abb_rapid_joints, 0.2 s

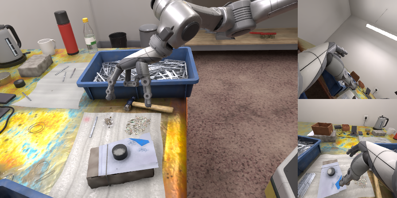R joints 20 56 2 87 -146 68 -107, 692 -537 190, 44 25 -86, 50 -86 0, 94, tips 10 -4 134, 26 107 136, 7 106 135, -11 44 71. L joints 14 17 -31 107 -22 -8 118, 627 11 300, 33 -94 3, -88 -32 -35, 104, tips 9 10 133, 25 -112 135, 6 -113 135, -11 -113 131. Torso joints 604. Camera 878 -153 499, -44 -67 -60, -80 59 -8
T_ROB_R: MoveAbsJ [20.3,56.3,2.1,87.3,-146.1,68.3,-106.8], vmax, fine, tool0;
T_ROB_R: g_MoveTo 94.4;
T_ROB_R: Set_thumb [9.5,-4.5,134.3];
T_ROB_R: Set_index [25.6,106.6,135.6];
T_ROB_R: Set_middle [7.1,105.7,135.5];
T_ROB_R: Set_ring [-10.8,43.8,70.9];
T_ROB_L: MoveAbsJ [14.3,16.6,-31.2,107.3,-22.4,-7.5,117.7], vmax, fine, tool0;
T_ROB_L: g_MoveTo 103.7;
T_ROB_L: Set_thumb [8.8,9.9,133.1];
T_ROB_L: Set_index [24.9,-112.5,134.8];
T_ROB_L: Set_middle [6.5,-112.5,135.3];
T_ROB_L: Set_ring [-11.4,-113.2,131.3];
Set_torso [603.7];

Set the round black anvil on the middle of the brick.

Stop;
